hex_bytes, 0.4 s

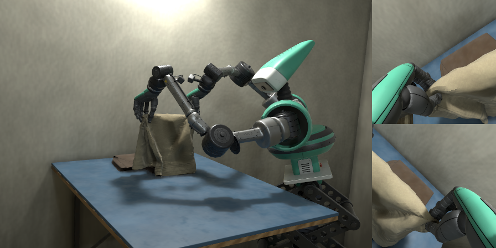R 34 240 1718, 0 100 0, -65 1 76, 1, tips 16 33 124, 22 50 125, 4 50 126, -13 47 122, -27 49 109. L -140 243 1607, -2 100 -2, 62 0 -79, 1, tips 19 -42 122, 20 -60 126, 4 -56 125, -12 -51 122, -28 -52 110. Base. Camera 1270, 1 15 99, 100 -5 0

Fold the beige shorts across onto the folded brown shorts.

7DD8A192A800800800FFF800800800800800800800800800800800800800800800823761927800800800FFF800800800800800800800800800800800800800800800800800800
